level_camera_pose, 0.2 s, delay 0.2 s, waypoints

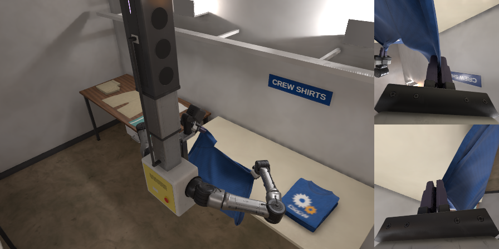R 378 1348 1345, -6 91 42, -89 14 -44, 5. L 51 1243 1762, 83 56 -6, 25 -28 93, 4. Base. Camera 1529, -4 55 83, 100 7 0
R595837586494591542411514456005 L513811690583556494525472593004 B500500500

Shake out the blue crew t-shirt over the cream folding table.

R594837586494591542411514456000 L512811690583556494525472593006 B505500500
